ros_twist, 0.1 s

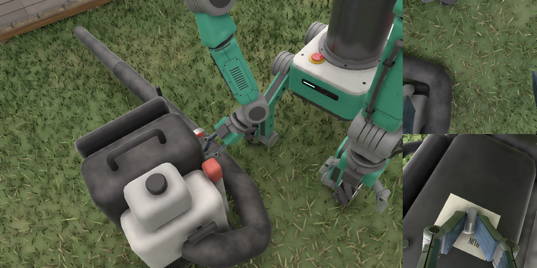R 486 -173 227, 71 -33 -62, 24 94 -24, 11. L 410 236 404, 0 0 -100, 0 100 0, 116. Base. Camera 807 313 1114, -33 -50 -80, -70 70 -15

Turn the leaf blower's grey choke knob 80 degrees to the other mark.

right_twist: {linear: {x: -0.001, y: -0.005, z: 0.001}, angular: {x: 0.68, y: -0.17, z: 0.00}}
right_gripper: {position: 0.000}
left_twist: {linear: {x: 0.000, y: 0.000, z: 0.000}, angular: {x: 0.00, y: 0.00, z: 0.00}}
left_gripper: {position: 0.116}
cmd_vel: {linear: {x: 0.000, y: 0.000}, angular: {z: 0.00}}
